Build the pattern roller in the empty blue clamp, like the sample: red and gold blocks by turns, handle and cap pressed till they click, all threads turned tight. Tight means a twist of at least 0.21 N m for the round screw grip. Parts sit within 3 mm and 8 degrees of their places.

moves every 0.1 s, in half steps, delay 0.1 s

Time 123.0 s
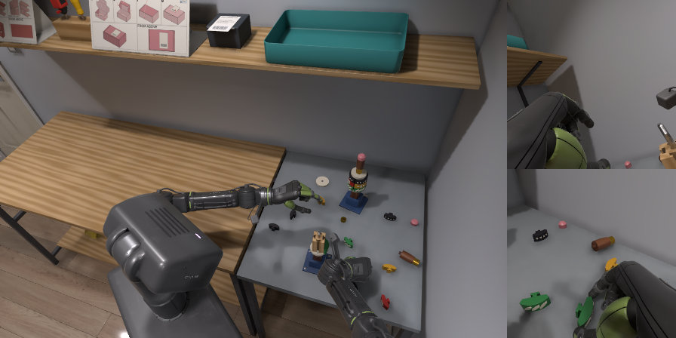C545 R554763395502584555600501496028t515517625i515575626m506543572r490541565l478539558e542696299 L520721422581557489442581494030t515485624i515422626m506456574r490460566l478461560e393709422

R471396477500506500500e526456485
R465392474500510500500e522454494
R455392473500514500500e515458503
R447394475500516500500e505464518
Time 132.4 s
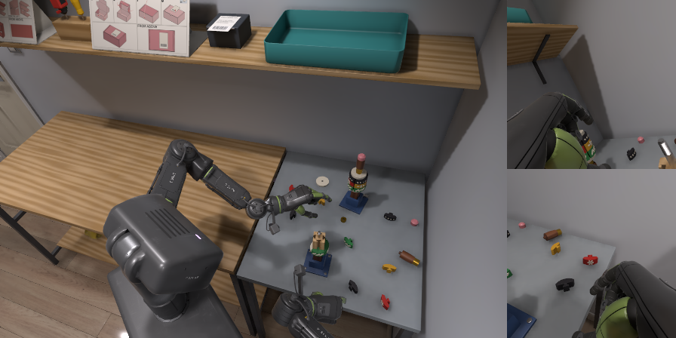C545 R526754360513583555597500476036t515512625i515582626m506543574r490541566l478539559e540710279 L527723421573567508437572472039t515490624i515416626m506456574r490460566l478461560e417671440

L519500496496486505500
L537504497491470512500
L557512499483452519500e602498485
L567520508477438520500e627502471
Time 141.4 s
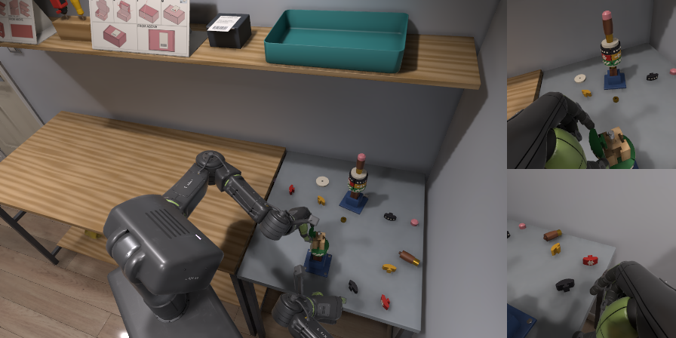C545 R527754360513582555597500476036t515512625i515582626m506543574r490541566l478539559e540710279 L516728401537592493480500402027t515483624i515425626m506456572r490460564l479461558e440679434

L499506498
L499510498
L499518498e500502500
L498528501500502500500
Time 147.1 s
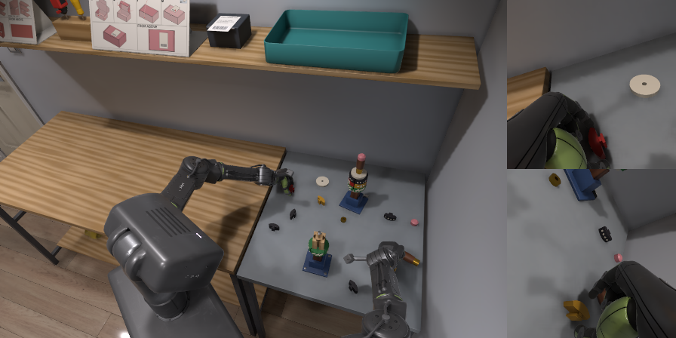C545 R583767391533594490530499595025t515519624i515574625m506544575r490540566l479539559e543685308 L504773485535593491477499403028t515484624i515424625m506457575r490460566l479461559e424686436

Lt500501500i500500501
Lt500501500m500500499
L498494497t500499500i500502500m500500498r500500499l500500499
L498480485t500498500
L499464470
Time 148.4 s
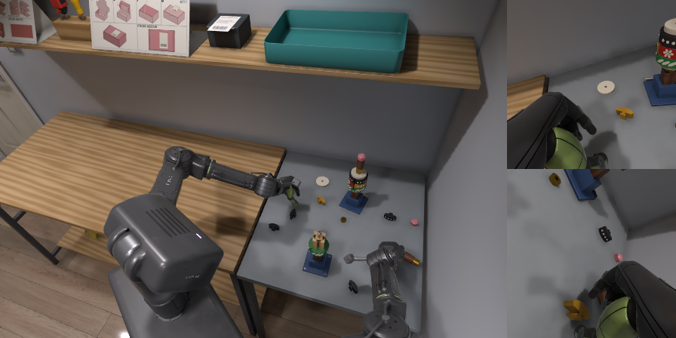C545 R583767391533594490530499595025t515519624i515574625m506544575r490540566l479539559e543686308 L509747450536593492477500403014t515476624i515436626m506457574r490460566l478461559e413677439

Lt500496500i501506500
L499498498500500500500t500495500i501506500
Lt500495500i501506500
Lt500495500i500506500
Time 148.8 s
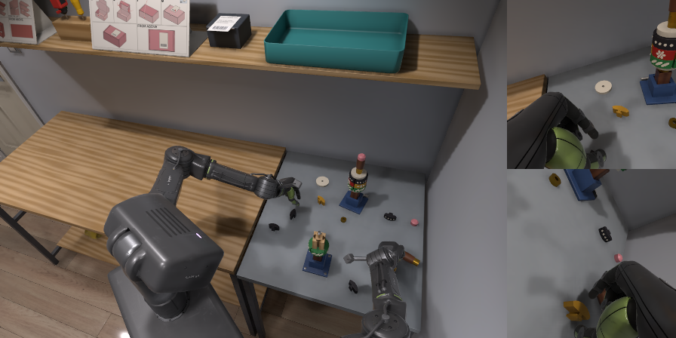C545 R583767391533594490530500595025t515519624i515574625m506544575r490540566l479539559e543686308 L509747450536593491477500403005t515470624i516443626m506457575r490460566l478461559e414677439

Lt500495500i501506499
Lt500495500
L499498498t500499500i500499500
L496506509t500513500i498479500
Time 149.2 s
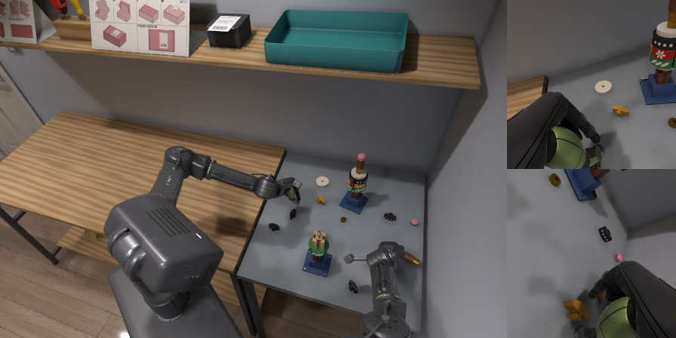C545 R583767391533594490530499595025t515519624i515574625m506544575r490540566l479539559e543685308 L509747450536593491477500403000t515465624i517448625m506457575r490460566l478461559e413677439

L495518524500498500500t500525500i498468500
L490530547500492500500t500522500
L487540570500490500500
L484546585500486500500
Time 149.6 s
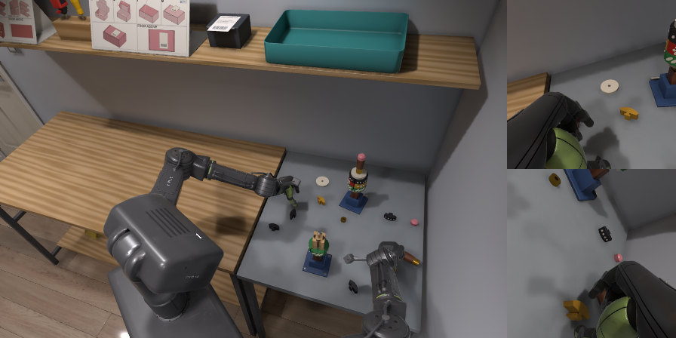C545 R583767391533594490530499595025t515519624i515574625m506544575r490540566l479539559e543686308 L507754460536593493481499402037t515489625i515417625m506456575r490460566l478461559e414679439

L483544595500482500500t500502500e523516496
L481544592501480502500i500499500e529516495
L483542583503482501500e534524492
L488538560502488499500e532524491
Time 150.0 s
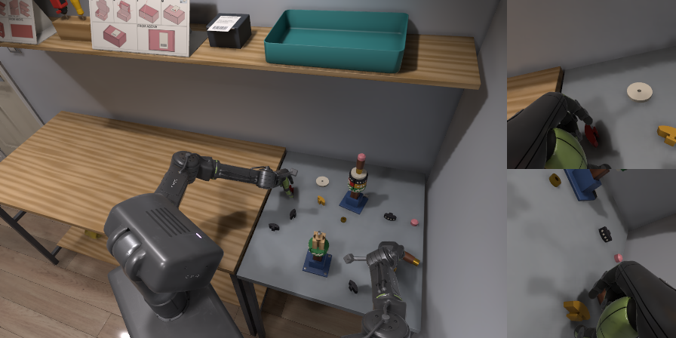C545 R583767391533594490530499595025t515519624i515574625m506544575r490540566l479539559e543685308 L504764480536593497494499400039t515491625i515416625m506456575r490460566l478461559e419683438

L495530535500494500500
L499516514
hold
L501496497502498499500
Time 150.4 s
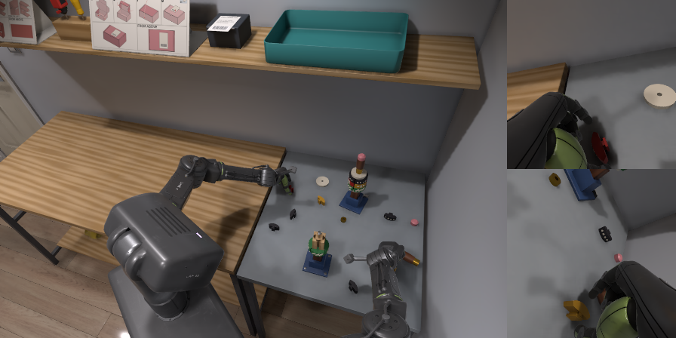C545 R583767391533594490530499595025t515519624i515574625m506544575r490540566l479539559e543685308 L503769485536593498497499400040t515491625i515416625m506456575r490460566l478461559e422685437

hold
hold
L500506496t500497500i500503500
L500516496500502500500t500499500i500502500m500500499
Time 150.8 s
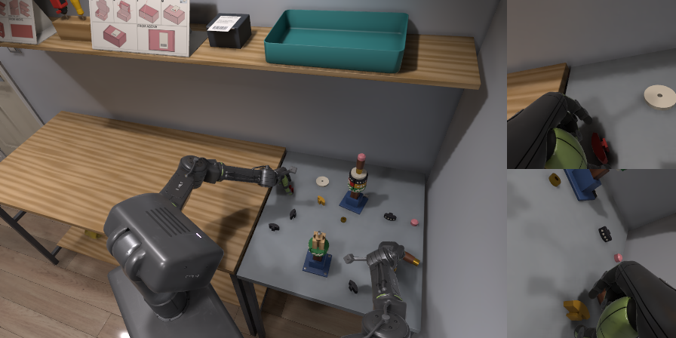C545 R583767391533594490530499595025t515519624i515574625m506544575r490540566l479539559e543685308 L503770485537593499498499400039t515490625i515416625m506456575r490460566l478461559e423686436

L500516496r500500499l501500499
L498510497i500502500r500499500l501500500
hold
Lr500500501
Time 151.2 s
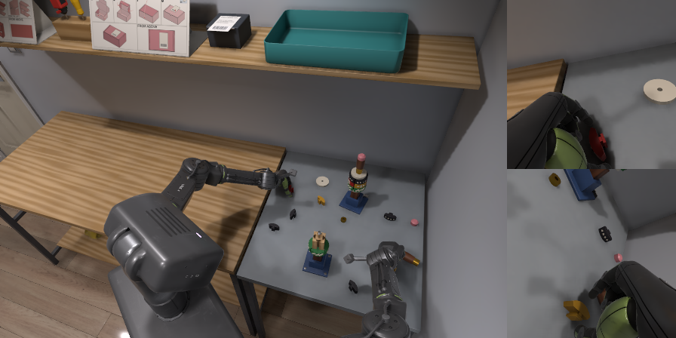C545 R583767391533594490530499595025t515519624i515574625m506544575r490540566l479539559e543685308 L503773485537593498497499400037t515490625i515419625m506456574r490460565l479461559e424688436

L501496497t500499500i500501500r500500499
Li500501500r500501500
Lt500496500i500505500m500500501
Lt500496500r500500501
Lt500496500i500505500
Lt500496500i500505500
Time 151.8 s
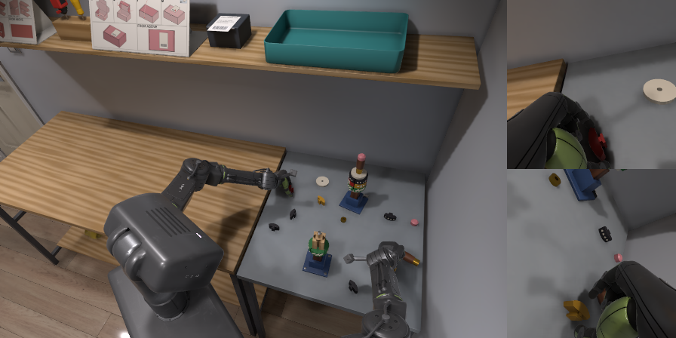C545 R583767391533594490530499595025t515519624i515574625m506544575r490540566l479539559e543685308 L504773485537593498497499400029t515485625i515425625m506457575r490460566l479461559e424688436

Lt500496500i500505500
Lt500500499i500501500
Lt500499500m500500499r500500499
Lm500500498l500500499
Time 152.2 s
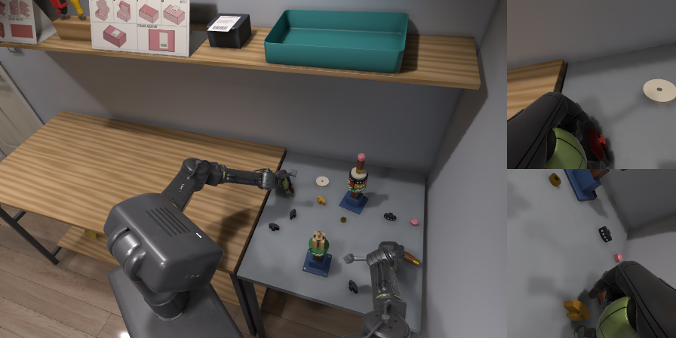C545 R583767391533594490530499595025t515519624i515574625m506544575r490540566l479539559e543685308 L504773485537593498497499400028t515485624i515426626m506457574r490460566l479461559e424688436

Lt500498500i500502500
Lr500500499
hold
Lt500498500
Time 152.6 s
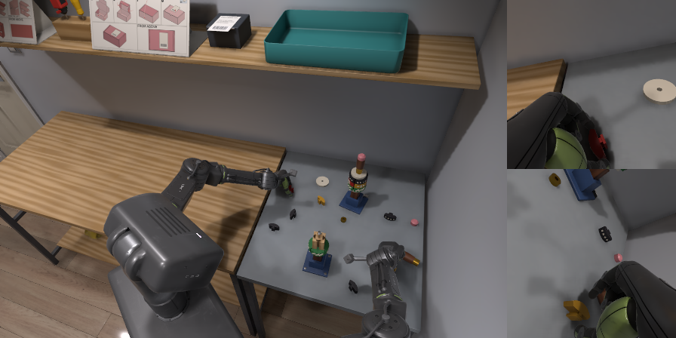C545 R583767391533594490530499595025t515519624i515574625m506544575r490540566l479539559e543685308 L504773485537593498497499400028t515484625i515426626m506457573r490460565l479461559e424688436

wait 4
L500494496
L501482486
L504468470
L507450443
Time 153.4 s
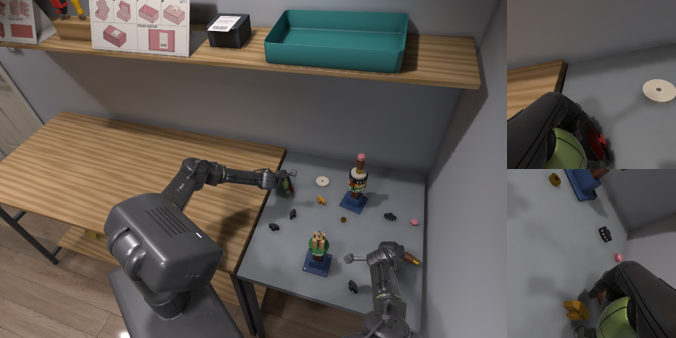C545 R583767391533594490530499595025t515519624i515574625m506544575r490540566l479539559e543685308 L504771483537593498497499400028t515484625i515426626m506457573r490460565l479461559e422686436

L510438421
L513432405e484472509
L513430398500502500500e491472508
L513432394500506500500e494478506
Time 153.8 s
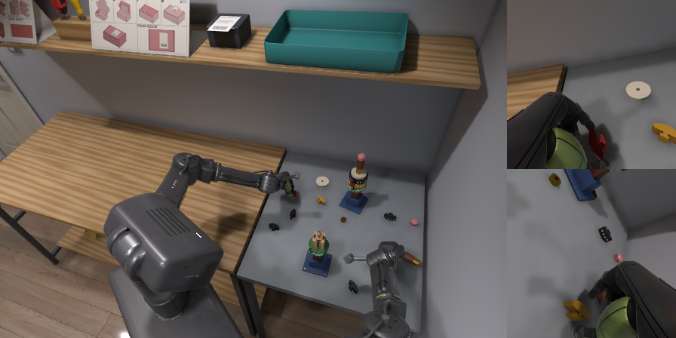C545 R583767391533594490530499595025t515519624i515574625m506544575r490540566l479539559e543685307 L507756464537593499497500400028t515484625i515426626m506457573r490460565l479461559e417680438

L513434394498510501500e500480504
L513436394498512501500e511482503
L515436393500512500500
L516438392500512500500
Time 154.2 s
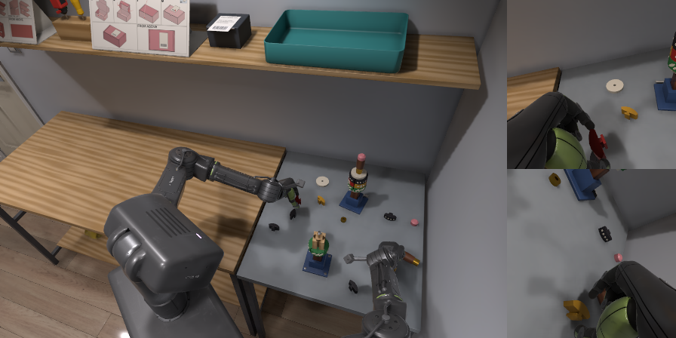C545 R583767391533594490530499595025t515519624i515574625m506544575r490540566l479539559e543686308 L509744444537593496490500400028t515484625i515426626m506457573r490460565l479461559e418677439

L515438390499512503500
L515440390498514501500e546484497
L516442392500514500500
L517448396500512500500
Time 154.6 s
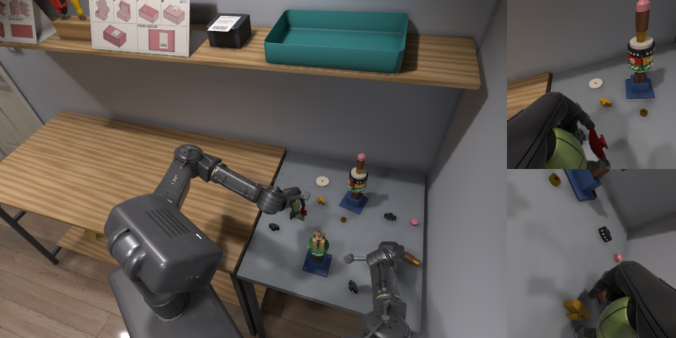C545 R583767391533594490530499595025t515519624i515574625m506544575r490540566l479539559e543685308 L512731421536593493481500402028t515484625i515426626m506457573r490460565l479461559e427674439

L514460404498510501500
L511478427e553496488
L508494449500502500500
L504500475
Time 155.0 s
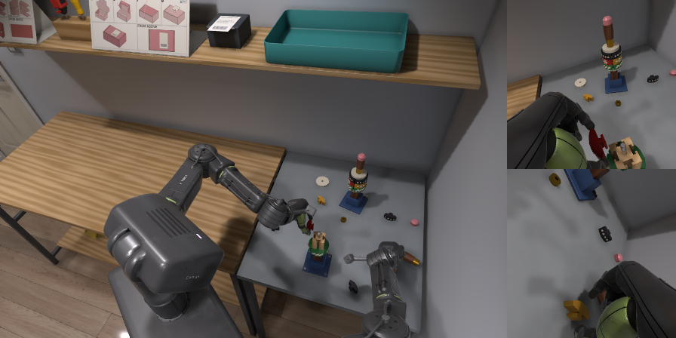C545 R583768391533594490530499595025t515519624i515574625m506544575r490540566l479539559e543686308 L515724403536593491475500403028t515484625i515426626m506457573r490460565l479461559e438674436

L501500490500502500500
hold
hold
hold
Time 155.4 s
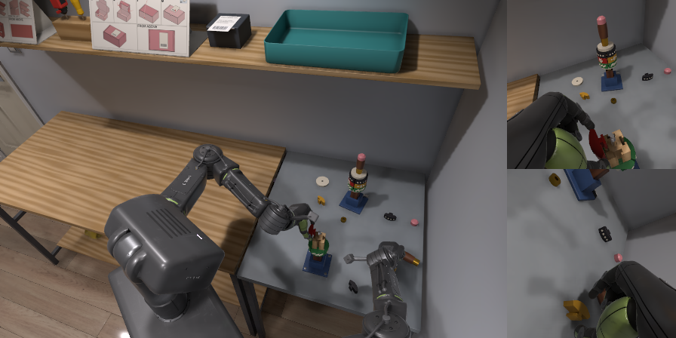C545 R583767391533594490530499595025t515519624i515574625m506544575r490540566l479539559e543686308 L516724402536593490475500403028t515484625i515426626m506457573r490460565l479461559e439674436

hold
L499498498
L497498499
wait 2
L499498498
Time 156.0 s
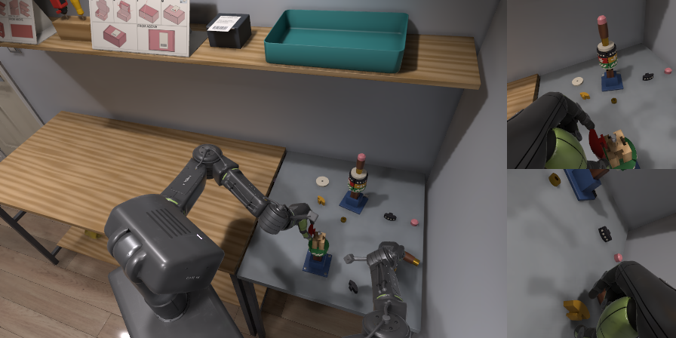C545 R583767391533594490530499595025t515519624i515574625m506544575r490540566l479539559e543686308 L516724402535593490475500403028t515484625i515426626m506457573r490460565l479461559e438674436

hold
L501502497500502500500
L502508499502508499500
L502512499502510499500
L499508498
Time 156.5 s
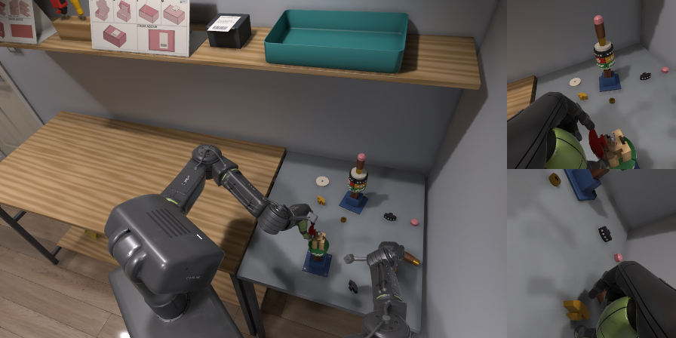C545 R583767391533594490530499595025t515519624i515574625m506544575r490540566l479539559e543686308 L516727402535593489470500405028t515484625i515426626m506457573r490460565l479461559e437675436

L499504498
L499504498
L499504498
hold
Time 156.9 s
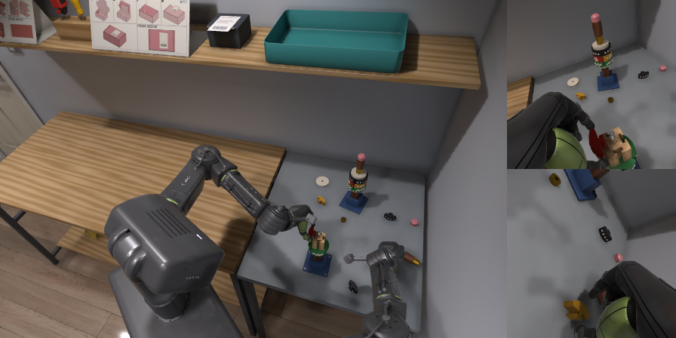C545 R583767391533594490530499595025t515519624i515574625m506544575r490540566l479539559e543686308 L516728402535593489470500405028t515484625i515426626m506457573r490460565l479461559e437675436

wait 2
L500498496
hold
L500500496
L499502498
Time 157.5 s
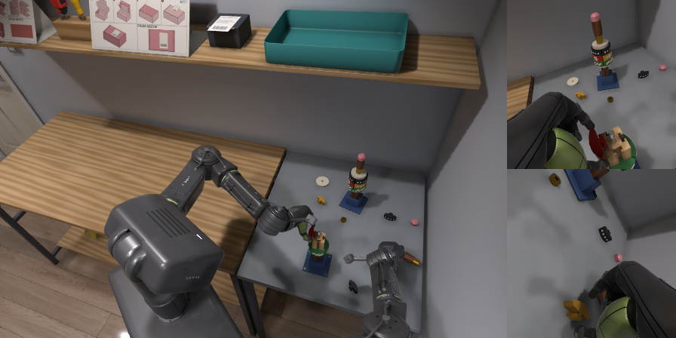C545 R583767391533594490530499595025t515519624i515574625m506544575r490540566l479539559e543686308 L516728402535593489470500405028t515484625i515426626m506457573r490460565l479461559e437676436

L499504498
L499510498
L500522496501500497500
L498536497
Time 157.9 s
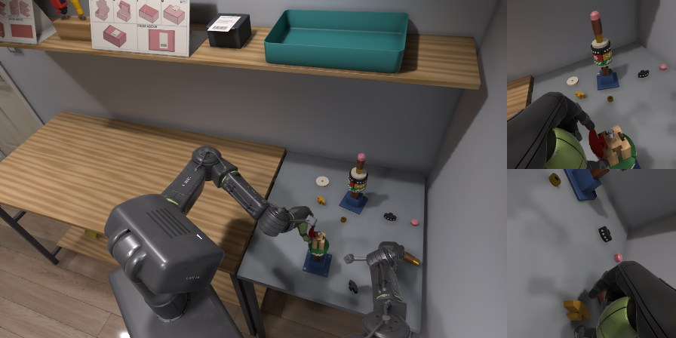C545 R583767391533594490530499595025t515519624i515574625m506544575r490540566l479539559e543686308 L516730402536593489470501405028t515484625i515426626m506457573r490460565l479461559e437678436

L498542497e501520495
L499538498e504512495
L501522497e502512496
Le500504500
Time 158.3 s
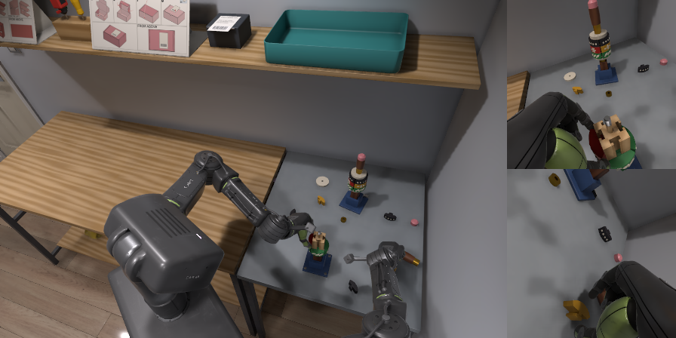C545 R583767391533594490530499595025t515519624i515574625m506544575r490540566l479539559e543686308 L516739402536593489470501405028t515484625i515426626m506457573r490460565l479461559e437681435

hold
Li500503500
Rt500494500i500506500 Li500502500
Rt500490500i500510500 Lt500499500i500501500
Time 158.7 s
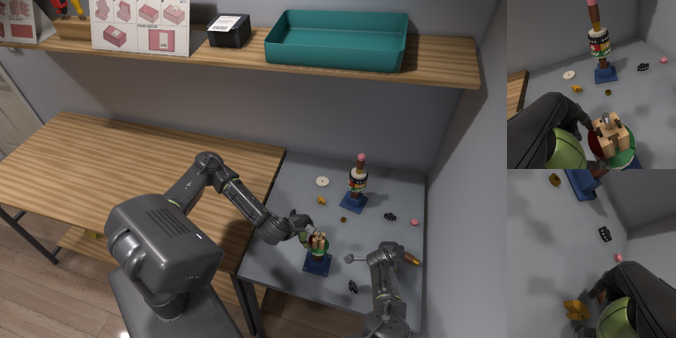C545 R583767391533594490530499595025t515519624i515575625m506544575r490540566l479539559e543685308 L516739401537592489470501405027t515484625i515427626m506457573r490460565l479461559e437681435

Lt500501500i500498500
Lt500503500i500496500
R495496496500502500500 L496496500t500506500i500494500
R491490492502514503500 L484490504t500504500i500493500m500500501r500500501
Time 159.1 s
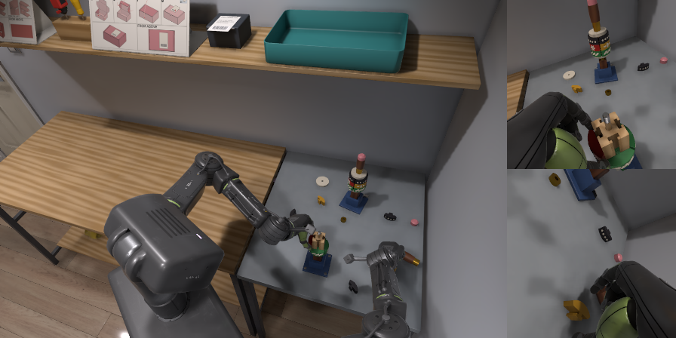C545 R583767391533594490530499595039t515510624i515584625m506544575r490540566l479539559e543685308 L516739402536592489470501405030t515486625i515424626m506457573r490460565l479461559e437681435

R485482486504532507500 L468480513502502499500t500501500l500500501
R481478483506556510500 L447466528502512499500m500500501
R479480480508574514500e494498513 L434456545503526501500
R477484481512582514500e489502518 L433448564504546500500m500500501
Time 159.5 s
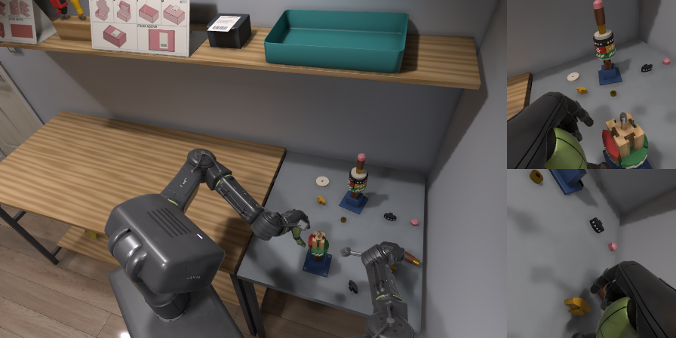C545 R580764388522596485558499582039t515510624i515584625m506544575r490540566l479539559e544684307 L508734406536593488464502407035t515488625i515419626m506457574r490460566l478461559e421675439

R478484482513582511500e486506520 L439448571506560499500
R480490481512572509500e486508520 L458456563505562497500
R484490484513564506500e487506517 L480468553505558497500
R487492485512558505500e487506517 L493478543505554497500
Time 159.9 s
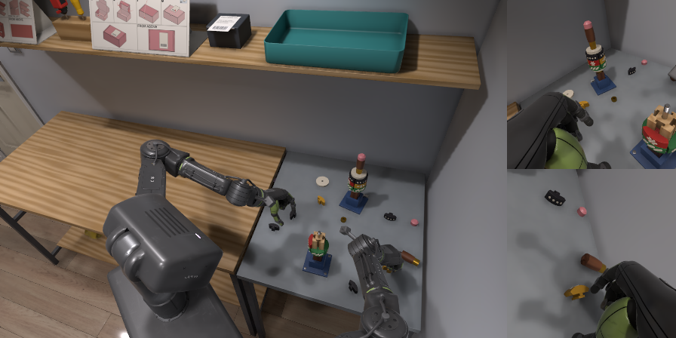C545 R575762385506599487593500538040t515510624i515584625m506544575r490540566l479539559e541685310 L497725420529593477429505429035t515488625i515418626m506457574r490460566l478461559e392666437

R486494487511550503500 L500486537504548495500
R484494488510544501500 L503494530504544495500
R482492489509542500500 L505498525504542495500
R483492491507538500500 L507502524504540495500
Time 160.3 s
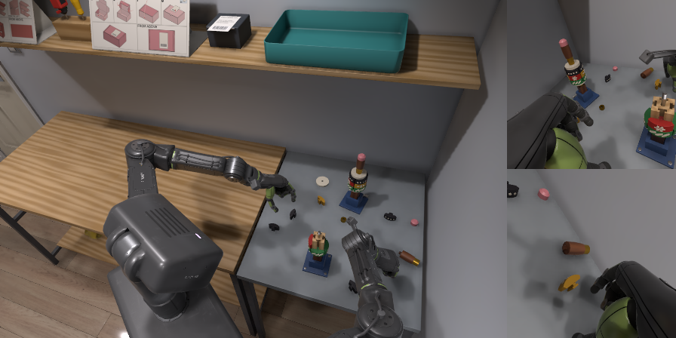C545 R571761383500600495600500497040t515510624i515584625m506544575r490540566l479539559e539687312 L497723429521593470408509462035t515488625i515418626m506457574r490460566l478461559e389664436

R488492491507530500500 L511510524504540495500
R488494491506524499500 L517520522504542495500
R487494494504522500500 L521524520502542496500
R490496494503518501500 L525532523501542495500e555548508
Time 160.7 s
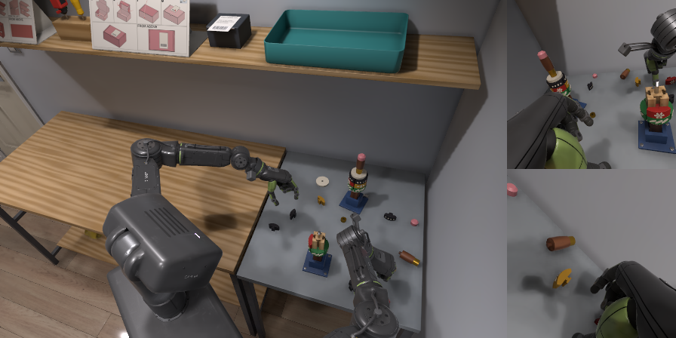C545 R569760382500600499598500479040t515510624i515584625m506544575r490540566l479539559e538688314 L499726434516593466402512488035t515488625i515418626m506457574r490460566l478461559e397667438

R494496494 L534552527501542495500
L535566526501536495500
R498498497500500500500 L531552517502524496500
L517532509502512499500
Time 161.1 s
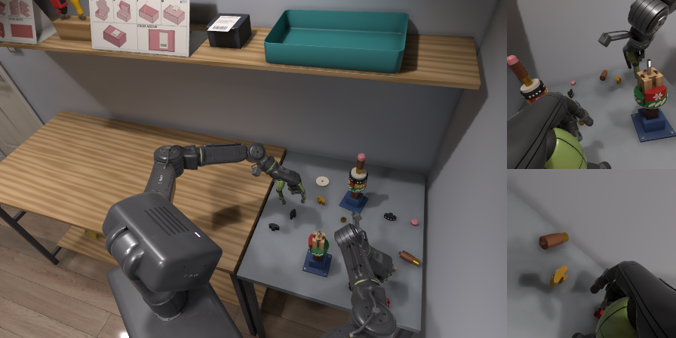C545 R568760381499600500596501473040t515510624i515584625m506544575r490540566l479539559e538688314 L506738439509592462402516515035t515488625i515418626m506457574r490460566l478461559e412678439

L505510501502504499500
L499500498
hold
hold
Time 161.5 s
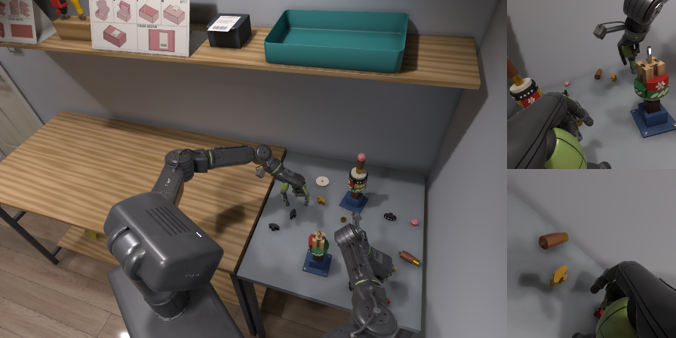C545 R567760381499600500596501473040t515510624i515584625m506544575r490540566l479539559e538688314 L508741440509592462403517519035t515488625i515418626m506457574r490460566l478461559e414680438

B501501497
B505505485
B511510466
B517514451
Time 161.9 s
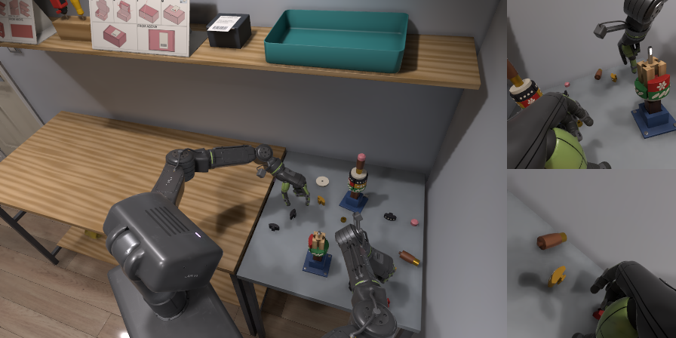C545 R570759379499600500595501470040t515510624i515584625m506544575r490540566l479539559e538688313 L512740440508592462404517521035t515488625i515418626m506457574r490460566l478461559e421680442

R504502502500500500500 B519516445
R503500501 B518515448
B514512459
B508506478
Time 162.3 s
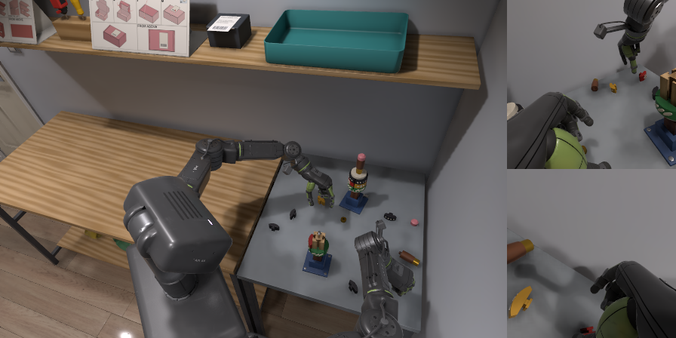C545 R583760368499600500590501456040t515510624i515584625m506544575r490540566l479539559e540688306 L535742437501592461408516536035t515488625i515418626m506457574r490460566l478461559e444680453

hold
hold
hold
hold
